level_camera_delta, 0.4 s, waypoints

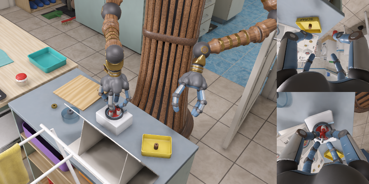R -66 928 1007, 0 100 0, 98 0 -22, 40, tips 0 -28 179, 27 0 179, 0 32 180, -28 0 179. L 265 880 926, -21 76 -61, 77 52 38, 99, tips 0 59 179, 60 0 179, 0 -60 179, -59 0 178. Camera 1069, 3 64 76, 100 -5 0

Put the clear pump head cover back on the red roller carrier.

R473449502498500500506t500495500i506500500m500501499r495500500 L500500500t500500500i500500500m500499500r500500500
